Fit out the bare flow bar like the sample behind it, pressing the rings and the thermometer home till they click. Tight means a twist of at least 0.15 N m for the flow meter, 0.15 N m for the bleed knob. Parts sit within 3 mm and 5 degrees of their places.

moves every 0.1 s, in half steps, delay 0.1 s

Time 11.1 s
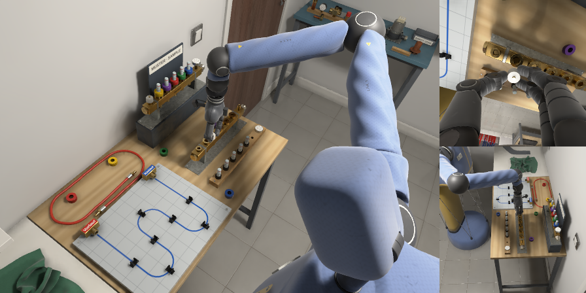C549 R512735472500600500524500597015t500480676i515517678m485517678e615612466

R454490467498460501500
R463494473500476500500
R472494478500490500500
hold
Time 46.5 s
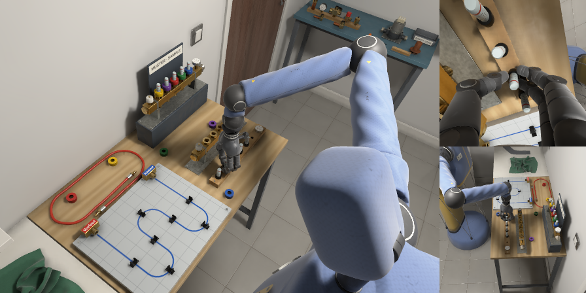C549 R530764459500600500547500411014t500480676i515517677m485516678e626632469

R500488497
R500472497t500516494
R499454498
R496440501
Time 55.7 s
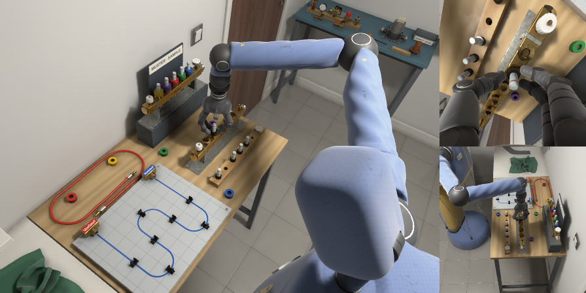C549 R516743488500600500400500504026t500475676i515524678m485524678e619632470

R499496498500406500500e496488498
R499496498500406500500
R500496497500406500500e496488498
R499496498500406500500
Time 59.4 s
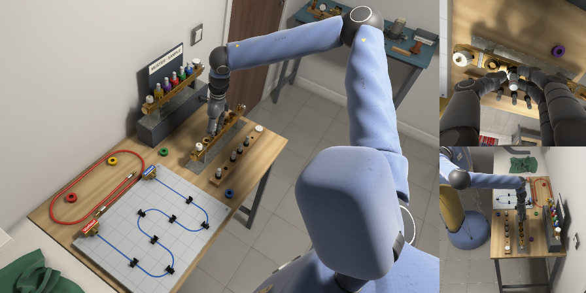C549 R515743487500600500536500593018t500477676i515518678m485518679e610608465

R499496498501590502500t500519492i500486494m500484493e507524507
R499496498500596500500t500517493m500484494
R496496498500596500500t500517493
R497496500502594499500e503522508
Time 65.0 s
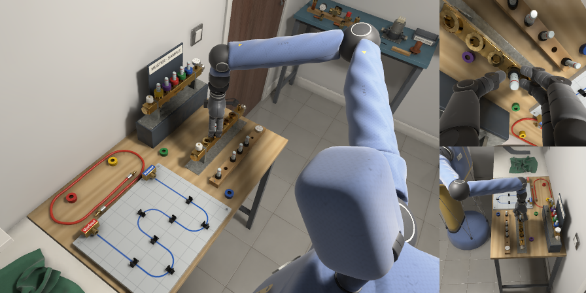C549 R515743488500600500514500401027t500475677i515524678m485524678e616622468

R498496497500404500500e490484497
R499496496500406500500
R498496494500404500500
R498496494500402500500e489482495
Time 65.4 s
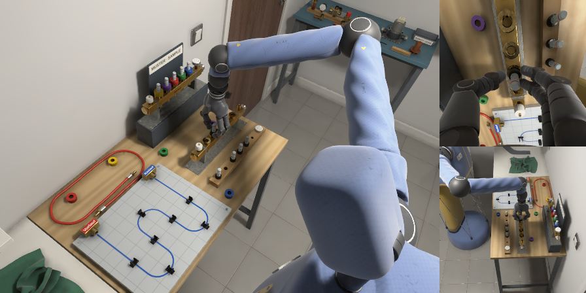C549 R515743488500600500576500435027t500475677i515524678m485524678e614617467

R499496496500400500500
R501496494500400500500
R501496494500400500500e489484495
R501496494500402500500
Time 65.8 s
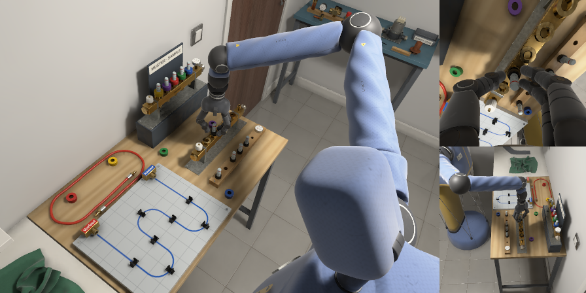C549 R515743488500600500600500505027t500475677i515524678m485524678e612613466

R501496494500402500500e485478493
R502496496499402498500
R500496497500400500500
R500496497500400500500e490480493
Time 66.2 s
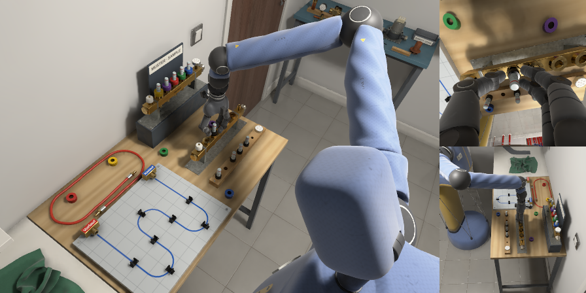C549 R515743487500600500570500571027t500475677i515524678m485524678e610607464

R502496496500416500500
R502496496500456500500
R500496497500488500500
hold
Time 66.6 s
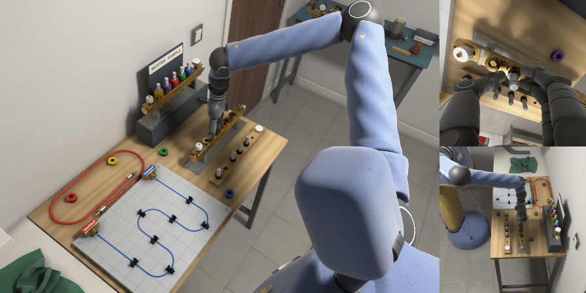C549 R515743487500600501520499598027t500475677i515524678m485524678e608603463

hold
R499498496t500505500i500496500m500495500
R499498496500502500500e503518508
R499496496500504500500t500505500i500496500m500495500e506520508
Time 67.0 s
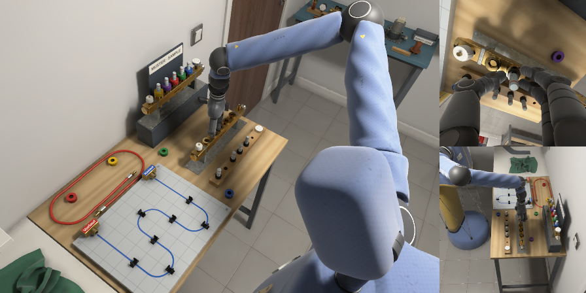C549 R515743487500600500520500598022t500477677i515522678m485522678e608603463

R500496497500506500500t500505500i500496500m500494500
R500496497500508500500t500501500i500496501m500499500
R499496498500516500500i500496500
R498498497500536500500t500505498i500498499m500495498
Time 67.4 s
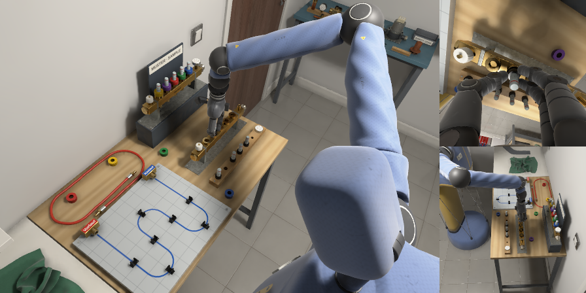C549 R515743487500600500525500597017t500479677i515519679m485519679e609606464

R498498497500558500500t500513495i500494497m500489496
R498498497500576500500t500517493i500491496m500485495
R499498498502588499500t500519492i500488495m500483494e503524508
R499498498502594499500t500520492i500487495m500482493
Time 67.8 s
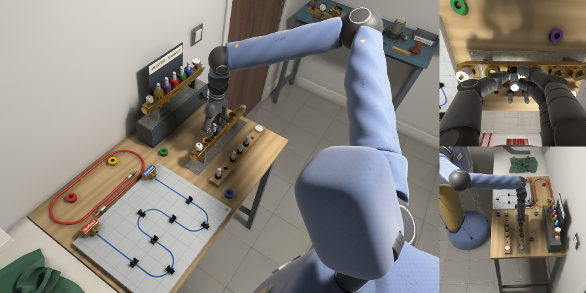C549 R515743487500600500567500574014t500481676i515517677m485519678e611609465

R497496500503596500500
R497496500501596502500t500519492e506524508
R499496498501596502500
R499498498500596500500
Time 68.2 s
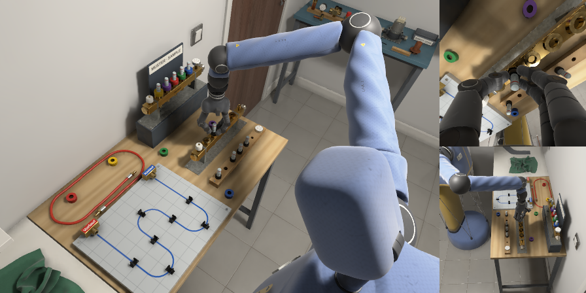C549 R515743488500600500599500512013t500482676i515517677m485519678e612614466

R499496498500594500500e502524506
R499496498502594499500
R499496498502596499500
R499496498501596502500e506520505
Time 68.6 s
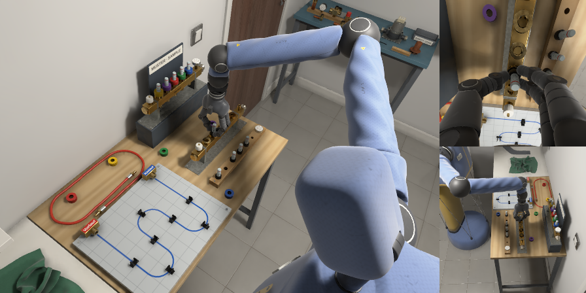C549 R515743488501600500582500443013t500482676i515517677m485519678e614618468

R499498498501596502500
R499498498502596499500
R499496498502594499500
R496498498501594502500e505520504
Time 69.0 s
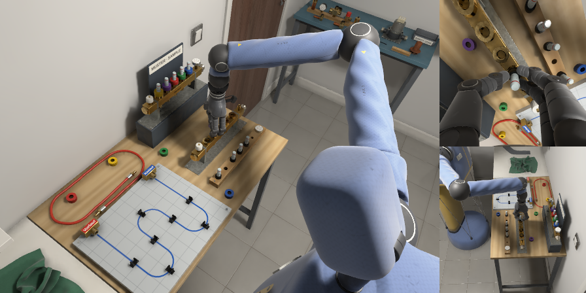C549 R516743489501600500524500403013t500482676i515517677m485518678e615622469

R499498498501596502500
R499496498500596500500
R498498497500596500500e501518504
R498498497503596500500
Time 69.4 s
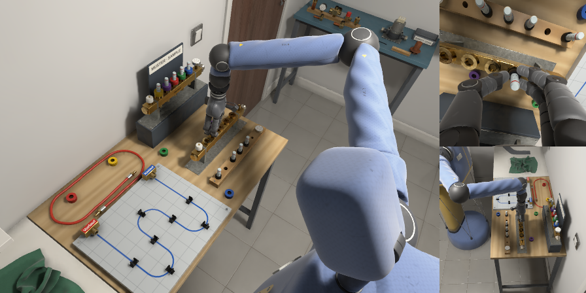C549 R516743489500600500454500411013t500482676i515517677m485518678e617627469

R496496498503594500500
R496498498500596500500e502518503
R498498497500596500500
R498498497503596500500
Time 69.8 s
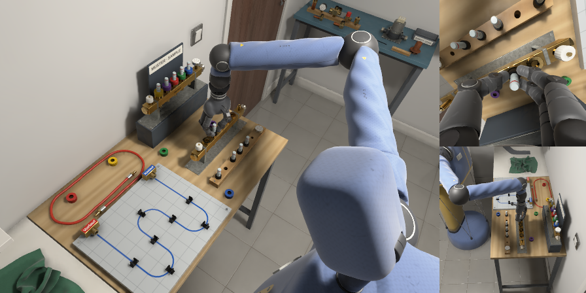C549 R517743488500600500407500464013t500482676i515517677m485518678e618630470

R496498498503596500500e504514502
R498498497501596502500
R496498498500594500500
R496498498500594500500e500516503
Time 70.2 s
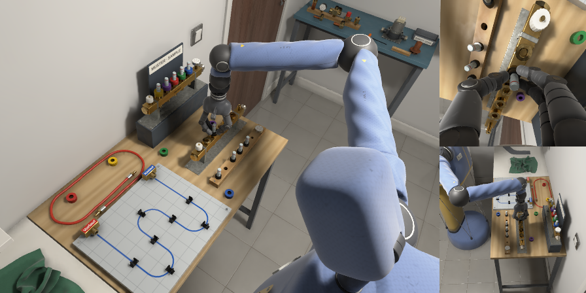C549 R516743488500600500404500526013t500481676i515516677m485518678e619632470

R496498498503596500500
R498498497503596500500e501512502
R498498497501596502500
R498498497500584500500
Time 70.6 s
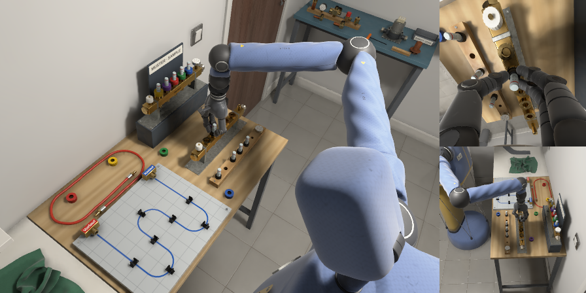C549 R516743487500600500453500588013t500481676i515516677m485518678e619635471

R498498497500548500500
hold
hold
Rt500517493i500490496m500485494e494490499
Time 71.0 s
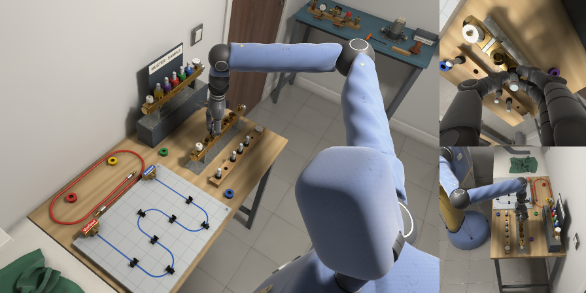C549 R516743487500600500482500598013t500481676i515516677m485518678e619637471

R499496498500494500500t500508497i500495498m500493497
R499496498500486500500t500499500i500501500m500501500e493478497
R499498498500474500500t500498500i500502500m500502500e491460494
R500498497501450502500t500498500i500503500m500503500e490456493
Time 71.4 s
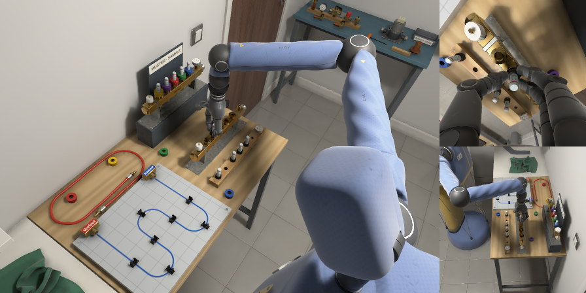C549 R516743487500600500474501597016t500479677i515517677m485519678e619634471

R502496499500428500500t500497500i500504500m500504500
R502496499500416500500t500496500i500505501m500505500
R502496499500410500500t500496500m500503500e496488498
R502496499500406500500
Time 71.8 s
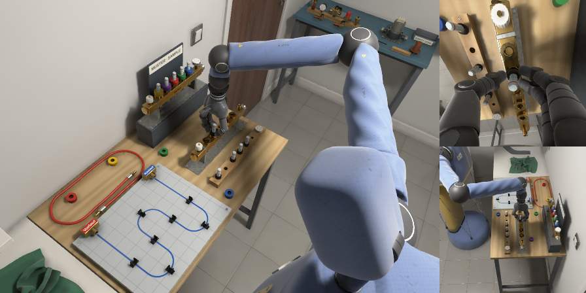C549 R516743487500600500428500569025t500475677i515522678m485524678e617627469

R502496499500406500500t500499500i500502500e498484497
R500496497500406500500
R500496497500408500500
R499498498500412500500
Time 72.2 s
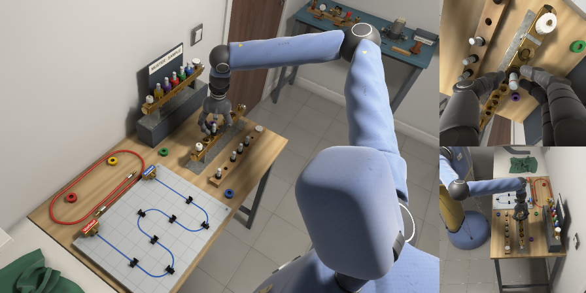C549 R516743488500600500400500505028t500474677i515524678m485524678e617623468

R500498500500410500500
R500496500500408500500
R499496498500406500500
R499496498500406500500e486488498
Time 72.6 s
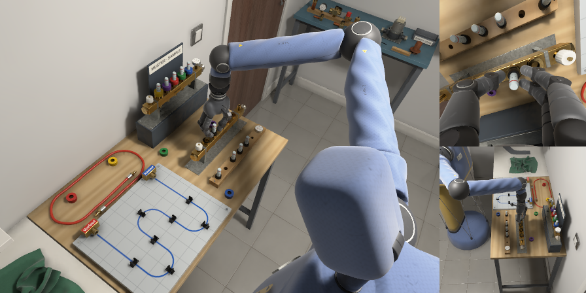C549 R516743488500600500420500440028t500474677i515524678m485524678e616621468

R499496498499420498500
R499496498500456500500
hold
R500496497
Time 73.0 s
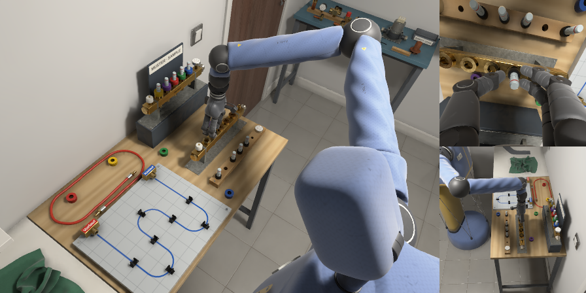C549 R516743489500600500455500411028t500474677i515524678m485524678e615618468

hold
hold
Rt500503500i500498500m500497500
R500498497500502500500t500506500i500495500m500494500
R500498497500504500500
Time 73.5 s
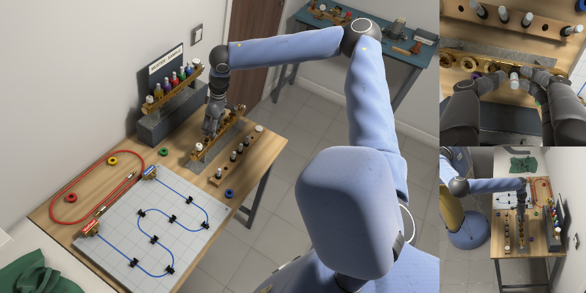C549 R516743489500600500455500411025t500475677i515523678m485523678e615618468

R500496497500506500500t500506500i500495500m500494500
R499496496500508500500t500506500i500499500m500494500
R499496496500516500500t500502500m500499500
R502496496502536499500t500514494i500490496m500490496e501504502
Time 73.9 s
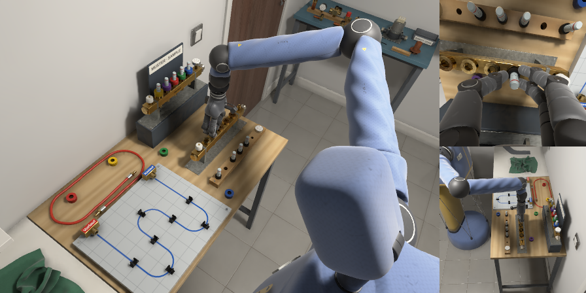C549 R516743489500600500450500414016t500480678i515520678m485517679e615619468

R502498496502556499500t500527486i500479491m500481491
R501498494500570500500t500532482i500474489m500475488
R500496493500576500500t500534481i500473488m500474488e508518504
R501494492500580500500m500475488
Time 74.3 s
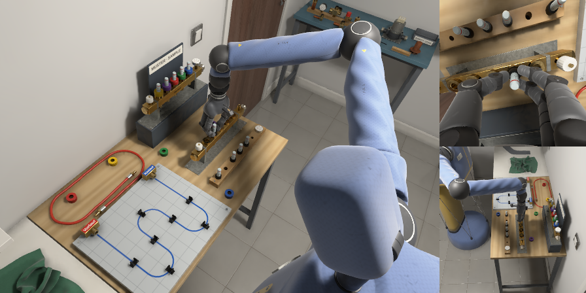C549 R516743489500600500418500443012t500482676i515519677m485515677e616621468

R499494491500578500500
R499494491500560500500e502514503
R499494491501542502500e501508502
R497494492502534499500
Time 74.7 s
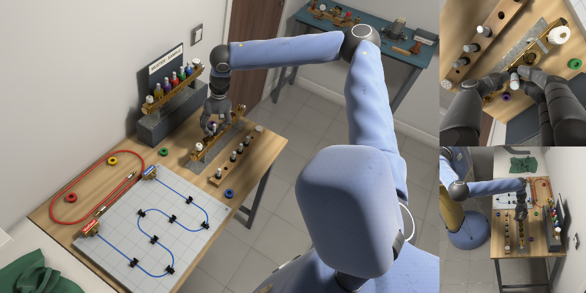C549 R517743488500600500401500487012t500482676i515519677m485515677e617624469

R497494492500532500500
R497494492500530500500
R497494492500530500500
R497494492500532500500
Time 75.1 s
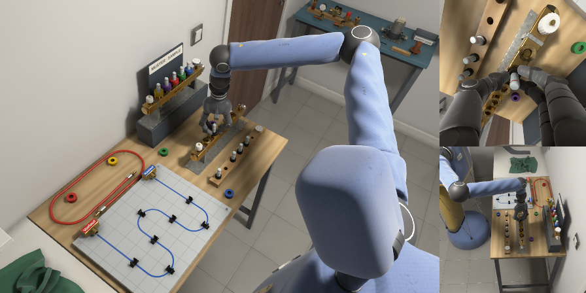C549 R517743488501600500401501514012t500482676i515518677m485515677e617625469

R497494492501532502500e498506501
R497494492501532502500
R497494492500530500500
R497494492500530500500
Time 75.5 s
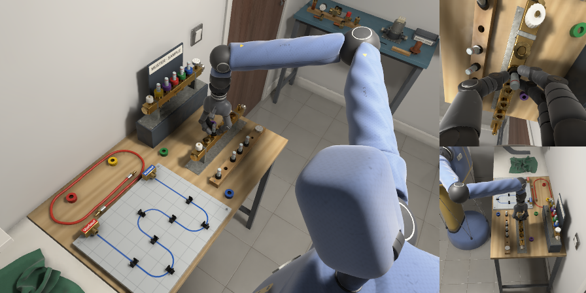C549 R517743488500600500407500538012t500482676i515518677m485515677e618626469

R495494494500532500500
R495494494500532500500
R495494494501532502500e498506501
R495494494501532502500e503504500
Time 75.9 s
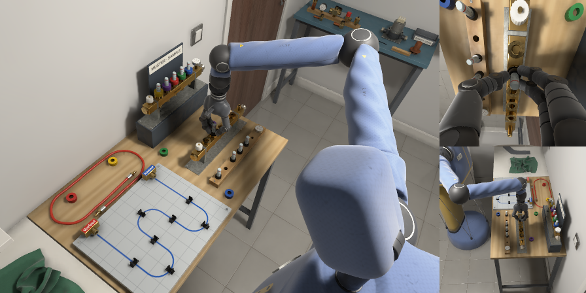C549 R517743488501600500419501559012t500482676i515518677m485515677e618627469

R495494494500532500500e498506501
R495494494500532500500
R495494494500532500500
R495494494501524502500
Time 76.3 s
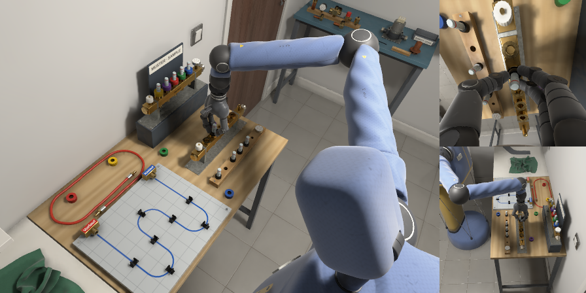C549 R517743487500600500435500576012t500482676i515518677m485516677e618628469

R495494494501516502500
R495494494500512500500
R500496497500498500500
hold
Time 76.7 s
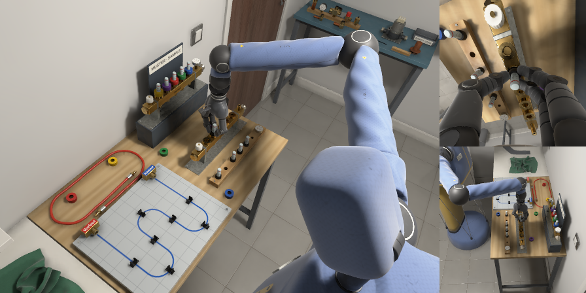C549 R516743487500600500443500582012t500483676i515518677m485516677e618629470

hold
hold
hold
R499496496500504500500
R499496496500508500500
